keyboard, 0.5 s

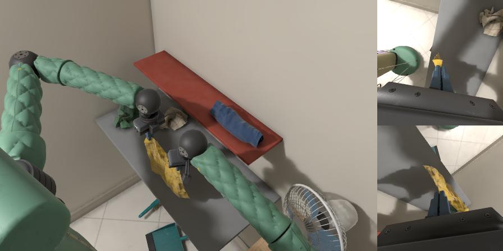R -32 859 614, -22 94 27, -96 -15 -24, 2. L -153 866 767, -8 99 11, 79 0 62, 2. Base. Camera 1164, 0 72 69, 100 0 0

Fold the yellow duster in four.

R> f3 x2 L> a3 r3 w1 i1 j2 x1
